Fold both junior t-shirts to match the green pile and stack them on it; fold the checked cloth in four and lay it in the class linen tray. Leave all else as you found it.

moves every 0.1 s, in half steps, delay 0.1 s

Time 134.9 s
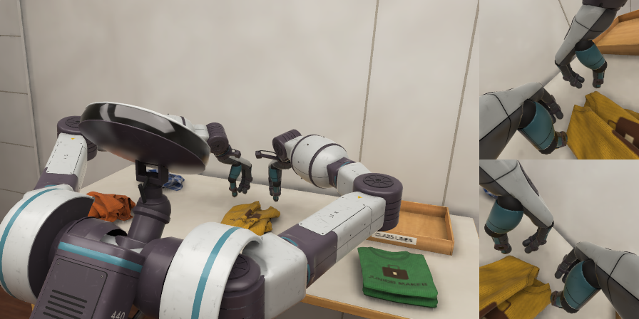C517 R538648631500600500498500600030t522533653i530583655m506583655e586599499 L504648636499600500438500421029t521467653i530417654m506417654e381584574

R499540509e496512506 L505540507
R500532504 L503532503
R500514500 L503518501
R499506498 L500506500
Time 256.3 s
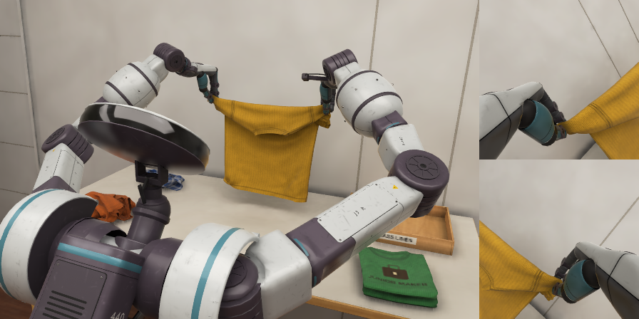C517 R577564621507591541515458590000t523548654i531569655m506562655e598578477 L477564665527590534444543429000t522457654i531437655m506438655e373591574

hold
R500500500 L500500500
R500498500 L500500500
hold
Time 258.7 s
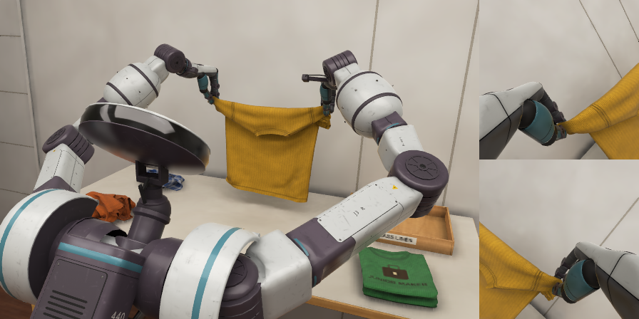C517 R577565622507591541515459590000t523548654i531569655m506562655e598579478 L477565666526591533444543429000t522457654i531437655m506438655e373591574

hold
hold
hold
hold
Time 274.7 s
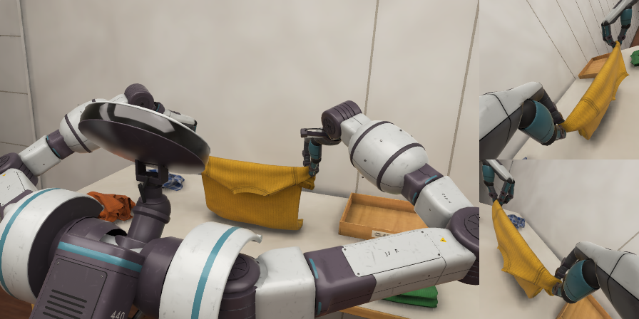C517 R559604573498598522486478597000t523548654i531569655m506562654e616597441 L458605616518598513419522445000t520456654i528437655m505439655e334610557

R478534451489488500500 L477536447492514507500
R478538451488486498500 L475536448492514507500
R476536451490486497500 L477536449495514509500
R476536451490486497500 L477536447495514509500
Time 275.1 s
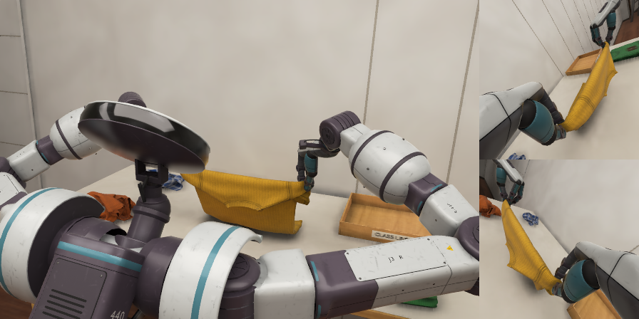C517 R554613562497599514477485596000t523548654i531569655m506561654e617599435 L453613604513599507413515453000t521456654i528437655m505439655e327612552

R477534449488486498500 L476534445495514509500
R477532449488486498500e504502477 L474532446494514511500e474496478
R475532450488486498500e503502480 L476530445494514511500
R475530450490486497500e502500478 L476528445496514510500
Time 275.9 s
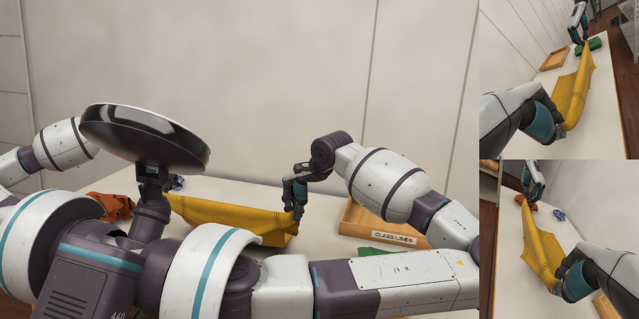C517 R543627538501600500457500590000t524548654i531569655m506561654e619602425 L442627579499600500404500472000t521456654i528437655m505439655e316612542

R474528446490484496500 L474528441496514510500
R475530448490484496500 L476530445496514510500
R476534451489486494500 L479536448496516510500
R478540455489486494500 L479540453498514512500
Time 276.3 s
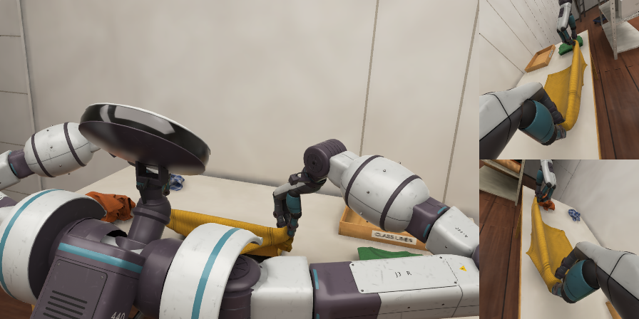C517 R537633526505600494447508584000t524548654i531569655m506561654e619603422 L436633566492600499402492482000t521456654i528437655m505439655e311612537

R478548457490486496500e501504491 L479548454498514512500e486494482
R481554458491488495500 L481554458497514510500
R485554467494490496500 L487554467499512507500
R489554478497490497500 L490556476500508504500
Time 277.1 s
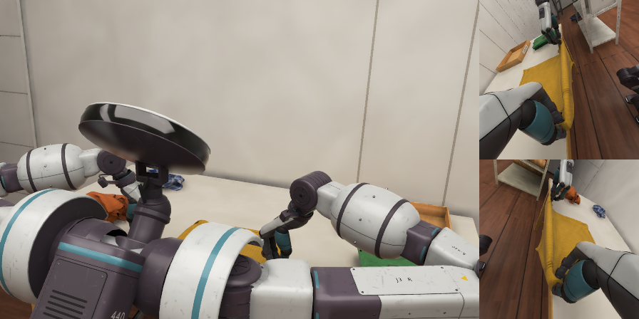C517 R531654512512598487436518574000t524548654i531569655m506560654e619609418 L430654551482598499402482498000t521456654i528436655m505439655e306613530

R500526500 L498528501
R500520500 L498520501502502499500
R503512501 L498510501
hold
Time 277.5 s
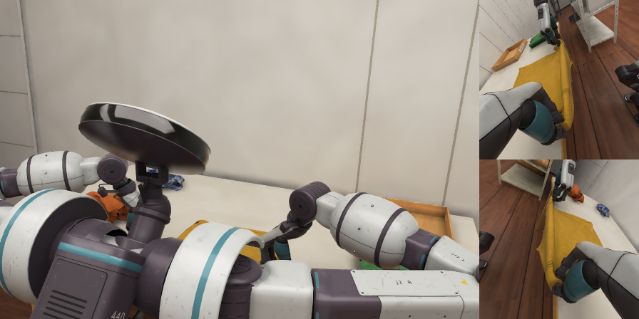C517 R531660511512598487434518573000t524548654i531569655m506560654e619611418 L430660551482598500402482500000t521456654i528436655m505439655e305614529

hold
R500500500 L501500502
hold
hold
R506500509501504502500e502496495 L504502511499494498500
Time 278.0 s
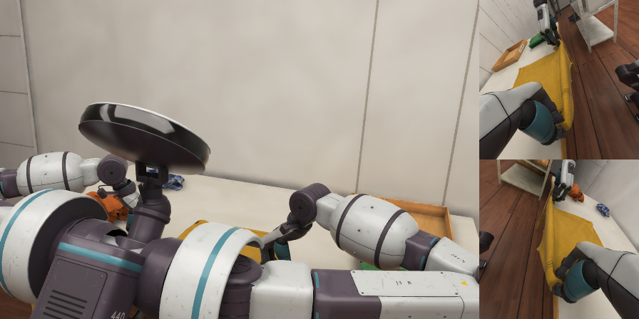C517 R531661511512598487435518573000t524548654i531569655m506560654e619611417 L430661551482598500402482500000t521456654i528436655m505439655e305614529

R510502520503510503500e499496498 L509502522500490496500
R514502529506516504500e501502493 L512502530500484494500
R517504532507520506500e498500494 L512502536501480491500
R518504534507522506500e500504494 L515504537501480491500
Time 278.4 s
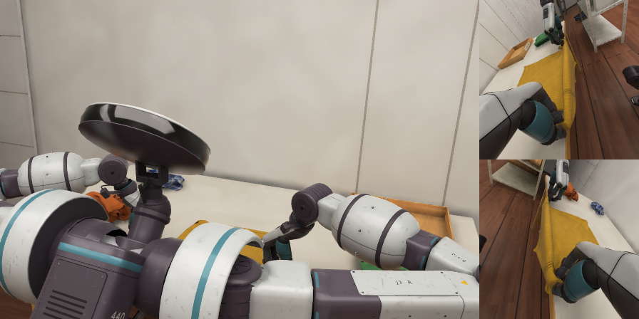C517 R532661515509599488439515578000t524548654i531569655m506560654e619611417 L431661555485599499401485493000t521456654i528437655m505439655e305615529

R518502534508522503500e500504496 L514502535501478491500
R517504532508522503500 L514504535503478490500
R517502532510522504500 L512502536504476490500
R516502530510524504500 L511502532504476490500
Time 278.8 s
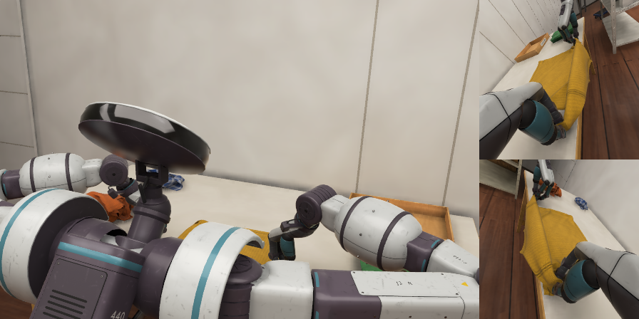C517 R536661523504600492453509588000t523548654i531569655m506560654e619612416 L435662563492600497403492477000t521456654i528437655m505439655e305615529

R516500530510524503500 L512500530503476492500
R515500526510520503500 L511500528503478492500
R510502520509516501500 L509502522503484492500
R506500510504510500500 L504500511502492495500
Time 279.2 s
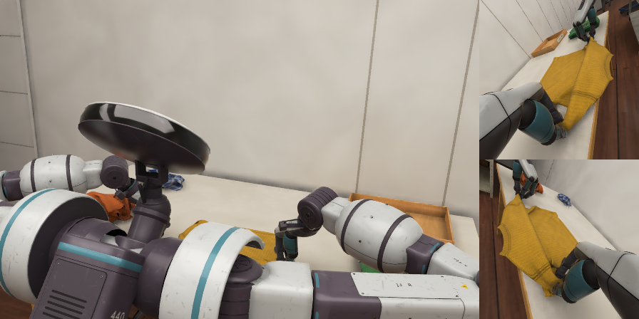C517 R539662529500600498468502595000t523548653i531569655m506561654e619613416 L438662569498600499408498460000t521456654i528437655m505439655e305616529

hold
R500500500502500499500 L500500500
hold
hold
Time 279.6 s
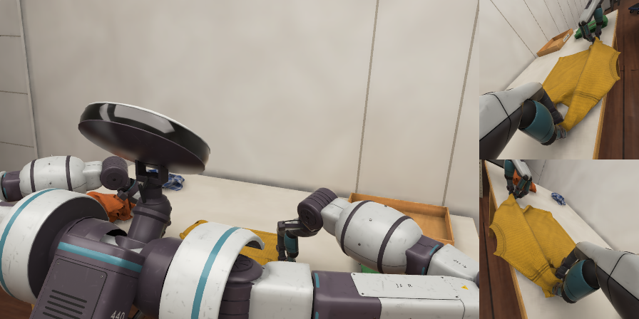C517 R540662531500600500472500596000t523548653i531569655m506561654e619614416 L438662571501600499410500457000t521456654i528437655m505439655e305616529

hold
L500498500t503477492i501514495m501504497
Lt502491496i502497500m500492499
L500498500t501508498i502484500m501484500
Lt500514499i500483499m500481500
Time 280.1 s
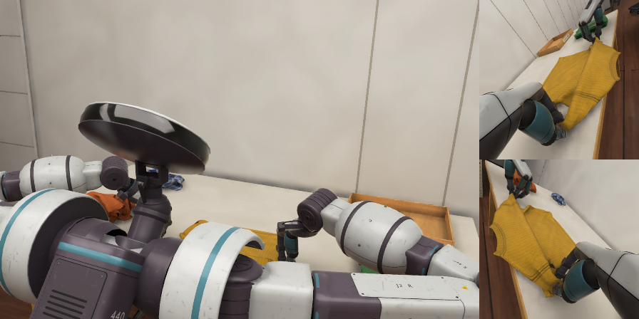C517 R540662531500600501472499596000t523548653i531569655m506561654e619614415 L438662571501600499410500457000t522456654i530435655m505435654e305616529

Lt500517500i500478498m501483500
L500500500501498502500t499510501i500486499m500488500
Lt500503500i500493500m500494500
hold
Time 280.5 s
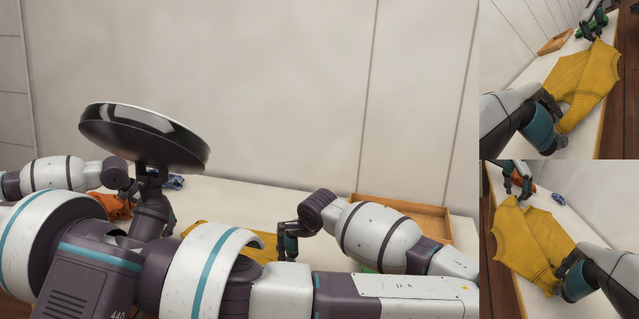C517 R540662531500600501472499596000t523548653i531569655m506561654e619614415 L438662571500600500410500456037t521471653i530413654m506415654e305616529

Li500501500
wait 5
L500486500500502500500t500502500i500497500m500497500
L500470500t500506500i500494500m500494500
L501456502500504500500t500509500i500491500m500491500
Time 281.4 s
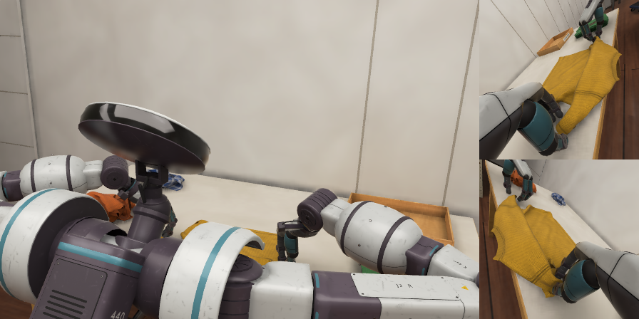C517 R540662531500600501472499596000t523548653i531569655m506561654e619614415 L438661571500600500410500457037t522471653i530413654m506413654e305616529

L503450503500506500500t500511500i500490500m500489500
L510460503499508498500t500512500i500489500m500489500
L517474506500510500500t500512500i500489500m500489500
L530484510500514500500t500512500i500489500m500489500e529504536
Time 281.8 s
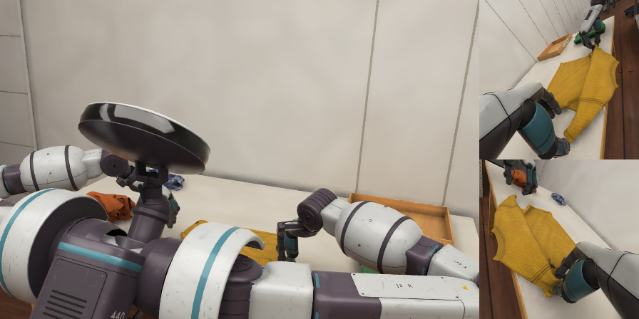C517 R540662531500600501472499596000t523548653i531569655m506561654e619614415 L439651571501600500408501460061t521482653i530402654m506401654e307615531

L544488513500518500500t500511500i500489500m500489500
L559490517500518500500t500511500i500489500m500489500
L569492517500520500500t500511500i500489500m500489500
L579492520500522500500t500511500i500489500m500489500
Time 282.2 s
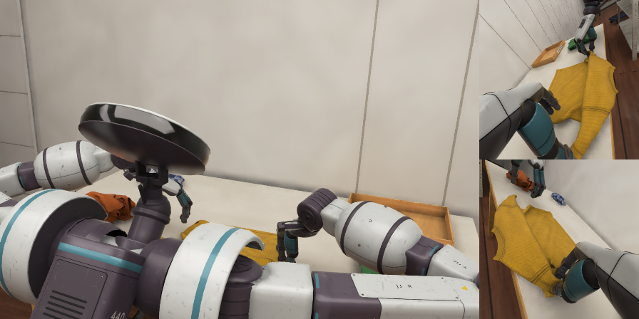C517 R540662531500600501472499596000t523548653i531569655m506561654e619614416 L448648574501600500404501472089t521496653i530387655m506387654e315617541

L584492520500524500500i500493500m500493500
L586494521500524500500e591512567
L588496521500522500500e589508561
L587496519502522499500
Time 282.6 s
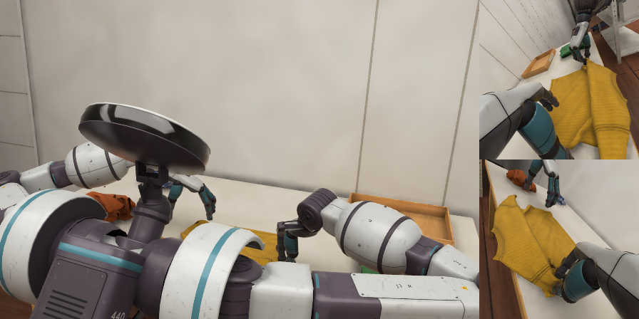C517 R540662531500600500472500596000t523548653i531569655m506561654e619614416 L466646579500600499401500489110t521507653i530377655m506377654e333622557

L584498520502522499500
L579498520500522500500
L574502518500520500500
L577506519502520499500
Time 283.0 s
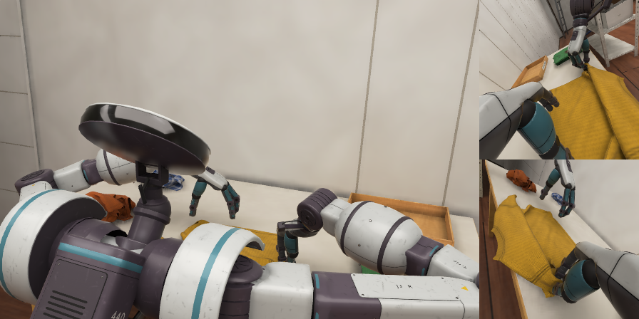C517 R540662531500600501472500596000t523548653i531569655m506561654e619614416 L484646583500600499400500507110t521508653i530377655m506377654e353624568

L581510519502520499500e585506528
L580516517502520499500e585504524
L575520515502518499500e578508518
L561526512501516497500
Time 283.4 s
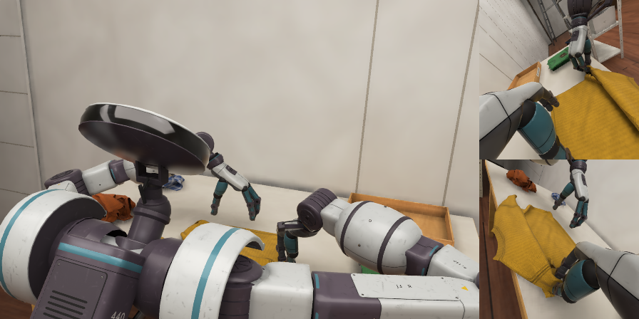C517 R540662531500600501472500596000t523548653i531569655m506561654e619614416 L502648587500600499402500522110t521508653i530377655m506377654e372626574

L546530512501514497500
L527536508500508500500
L514540503500504500500
L506538500
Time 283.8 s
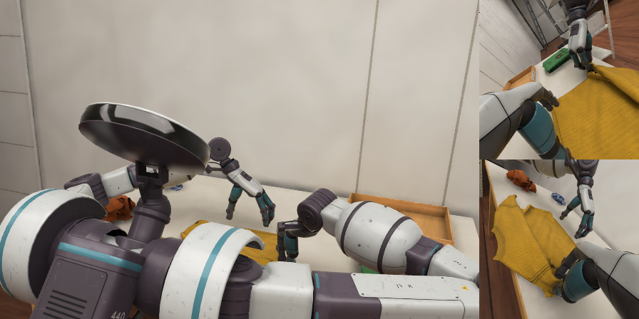C517 R540662531500600501472499596000t523548653i531569655m506561654e619614415 L512655590500600499405500532110t521508653i530377655m506377654e384629576

L502530499502502499500
L500518500
hold
hold
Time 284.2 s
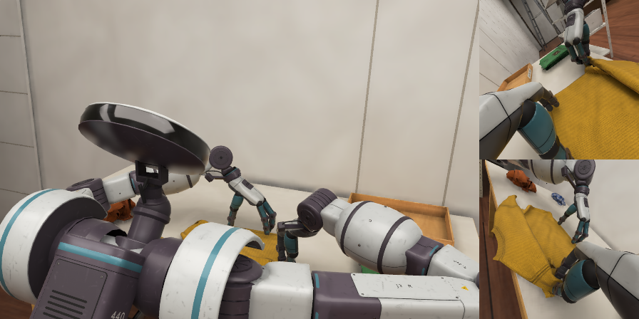C517 R540662531500600501472499596000t523548653i531569655m506561654e619614415 L513661590500600500406500533110t521508653i530377655m506377654e384633576

hold
L500504500
L500512500
L500518500
L500518500
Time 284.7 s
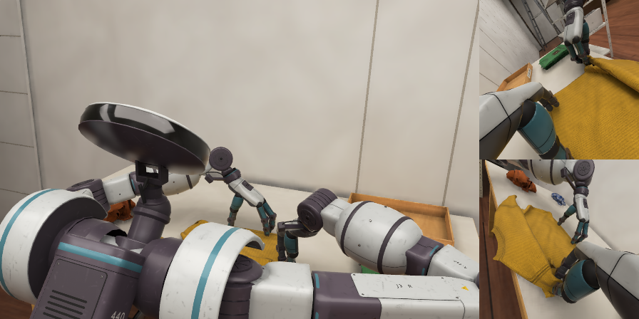C517 R540662531500600501472499596000t523548653i531569655m506561654e619614415 L513663590500600500406500533110t521508653i530377655m506377654e384634575

L500514500
L500510500
L500508500
hold
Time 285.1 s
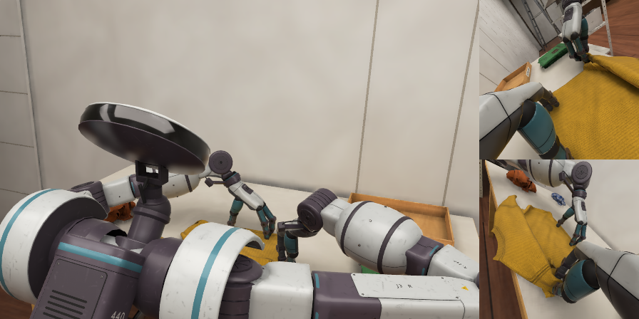C517 R540662531500600501472499596000t523548653i531569655m506561654e619614415 L513665590501600500406501533110t521508653i530377655m506377654e384635575

hold
L500506500
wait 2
L504506505
L510506515t501499500
L516506524498502501500m500499501
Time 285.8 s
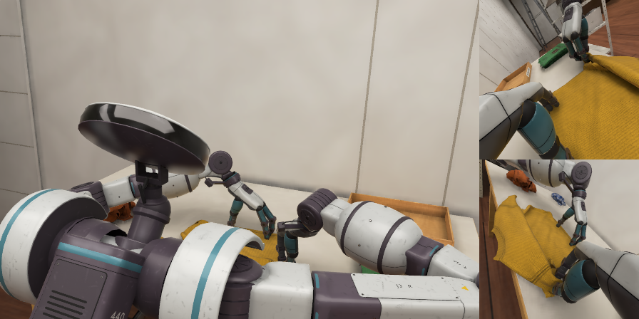C517 R540662530500600501472499596000t523548653i531569655m506561654e619614415 L513665590501600500406501533110t521508653i530377655m506377654e384635575

L518506527
L515506526501502502500
L515506526
L515506526501502502500t499499500
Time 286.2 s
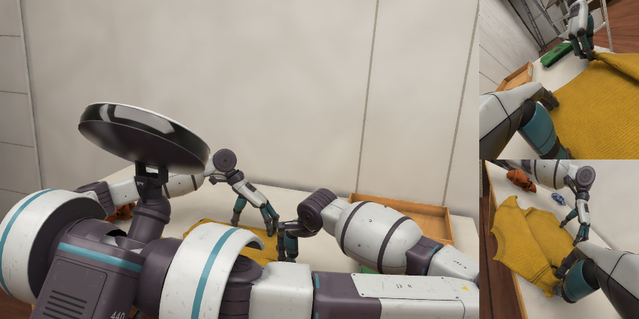C517 R540662531500600501472499596000t523548653i531569655m506561654e619614415 L516665595501600499406501535110t523507653i530377655m506376655e389635576

L518506527m499501500
L518506527t498500501
L517504526501502502500
L517504526m499501500
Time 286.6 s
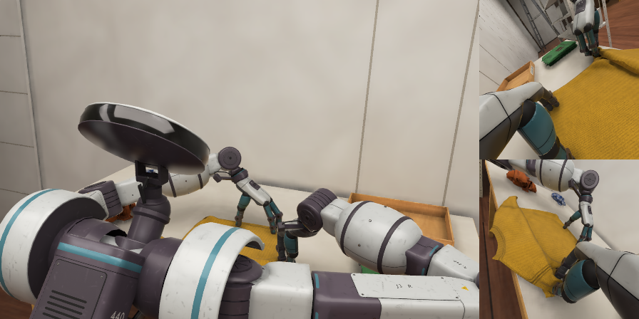C517 R540662530500600501472499596000t523548653i531569655m506561654e619614415 L520665600501600499407501536110t522507653i530377655m506376654e394635576

L517506526t498499500
L516506528502502499500t499500500i500501500
L516504528t499496501i500504501m500502501
L515504526501502502500t500493501i500505501
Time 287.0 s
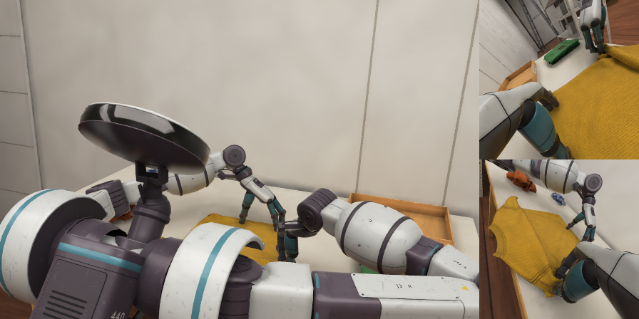C517 R540662530500600501472499596000t523548653i531569655m506561654e619614415 L523665606501600499407501537111t522508653i530377655m506377654e400634577

L517506526t500494501m500502500
L517506526500502500500t499495501i500503501
L516506528i500502500m500501500
L518506527t499499500i500501500
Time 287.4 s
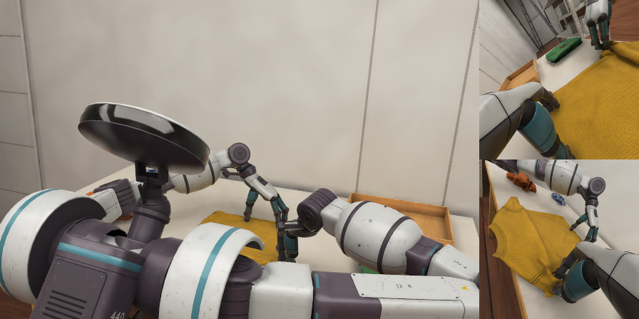C517 R540662530500600501472499596000t523548653i531569655m506561654e619614415 L526665611500600499408501539102t522503654i530382656m506379655e406633577

L517506526500502500500t499501499i500499499
L517506526i500498499
L517506526502502499500t499502499
L517506526502502499500t499501500
